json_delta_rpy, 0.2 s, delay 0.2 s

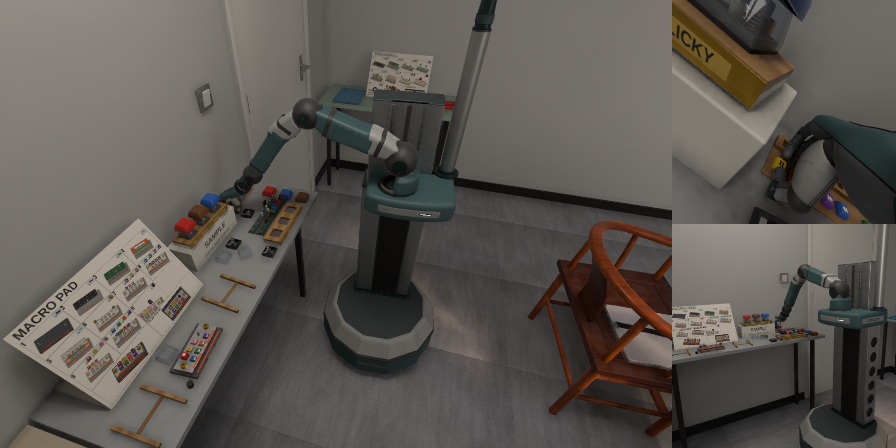R 52 -679 756, 6 -6 -100, -13 -99 6, 7, tips 18 31 107, 18 63 108, 7 43 74. Base. Camera 1097 -23 1691, -74 -14 -65, -19 98 1

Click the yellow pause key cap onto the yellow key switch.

{"arm": {"grip": 0.00, "thumb": {"thumb_x": -0.1, "thumb_y": -3.0, "thumb_z": -0.6}, "index": {"index_x": -0.1, "index_y": 1.8, "index_z": -0.6}}}
